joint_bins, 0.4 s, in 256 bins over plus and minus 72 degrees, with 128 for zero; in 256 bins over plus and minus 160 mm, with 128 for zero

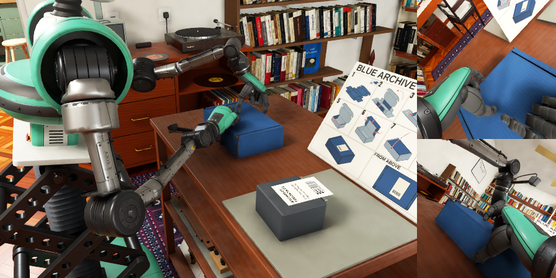R joints 6 25 -31 117 -2 -12 21, 500 -4 793, 63 43 -65, 54 35 76, 73, tips 17 -14 122, 15 104 124, 6 44 74, -10 40 66, -21 39 60. L joints 61 10 -40 80 33 -88 24, 599 20 810, -24 -2 -97, -93 28 22, 46, tips 13 -7 125, 13 -93 125, 6 -44 70, -10 -41 62, -21 -40 57. Torso joints 182. Base. Camera -4 -962 1298, 37 81 -46, 91 -42 -2

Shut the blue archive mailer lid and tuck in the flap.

129 128 128 127 128 128 128 155 127 129 128 128 128 128 128 128 128 128 128 128 128 128 128 130 131 123 129 132 129 131 84 128 128 128 128 128 128 128 128 128 128 128 128 128 128 128 128 128 128 128
